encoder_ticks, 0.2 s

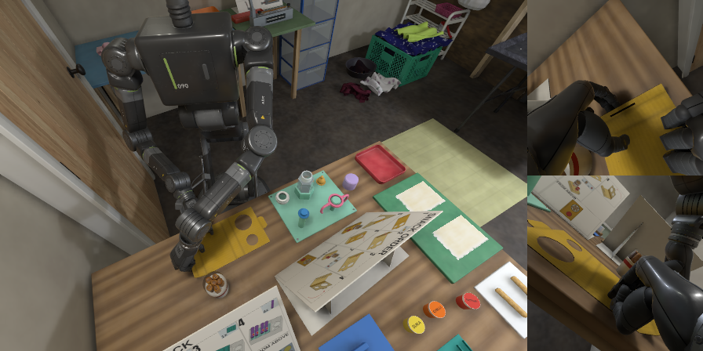R joints 7 17 -42 96 -15 -20 30, 458 1 9, 52 26 -81, 67 46 58, 0, tips 21 44 80, 17 51 125, 6 43 75, -10 40 67, -22 38 60. L joints 62 0 -70 45 65 -61 -22, 552 -42 34, -11 20 -97, -47 85 23, 45, tips 15 -17 124, 23 -77 126, 6 -76 125, -10 -40 67, -22 -39 59. Torso joints 360. Base. Camera 811 208 830, -58 0 -81, 6 100 -4
2129,2241,1574,3142,1879,1817,2388,0,21,44,80,17,51,125,6,43,75,-10,40,67,-22,38,60,2758,2047,1252,2561,2790,1353,1800,45,15,-17,124,23,-77,126,6,-76,125,-10,-40,67,-22,-39,59,360,0,0,2048

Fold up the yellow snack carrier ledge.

2130,2240,1574,3131,1879,1818,2387,0,21,44,80,16,54,126,6,44,75,-10,40,67,-22,38,60,2761,2041,1254,2549,2793,1354,1792,45,15,-16,124,23,-77,125,6,-76,125,-10,-40,67,-21,-38,59,359,0,0,2048
